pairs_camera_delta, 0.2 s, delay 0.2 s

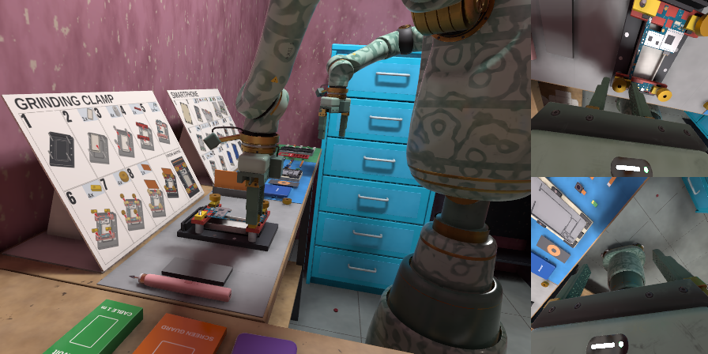R 224 -144 1171, -7 96 27, 70 -15 70, 110. L -21 68 653, -7 96 28, 19 -26 95, 35. Base. Camera 310, 7 -96 -27

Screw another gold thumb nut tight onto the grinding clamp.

R: position x=+0 y=+0 z=+0 | L: position x=+0 y=+1 z=+0 rotation rx=+3.8 ry=-51.9 rz=-14.8 | base forward=+0 left=+0 turn_left=+0.0
